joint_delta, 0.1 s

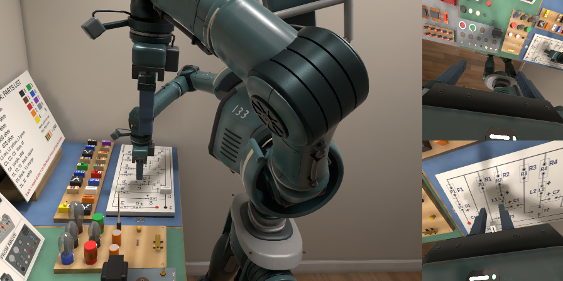R joints 65 67 -88 124 70 -78 59, 342 -264 91, 0 0 -100, 0 -100 0, 28. L joints 153 41 -110 107 -39 100 -117, 313 162 502, 0 0 -100, 0 -100 0, 110. Torso joints 503. Base. Camera 299 684 724, -17 -87 -45, -98 13 13

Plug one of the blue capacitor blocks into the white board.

R541442500361546502414500 L500499500498501501500500 B500500500
